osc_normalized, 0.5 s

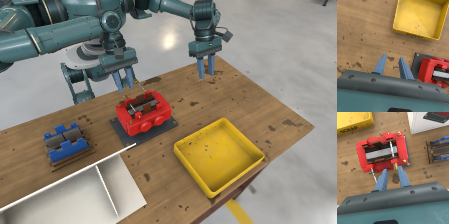R 410 -37 1013, 35 1 -94, 1 -100 0, 28. L 506 241 1034, 36 1 -93, 0 -100 -1, 34. Base. Camera 911 -232 1480, -53 41 -74, 55 83 7

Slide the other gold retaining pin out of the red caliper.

[0.034, -0.029, 0.000, 0.002, 0.010, 0.001, 0.49, 0.000, 0.000, 0.000, 0.000, 0.000, 0.000, 0.37, 0.000, 0.000, 0.000]
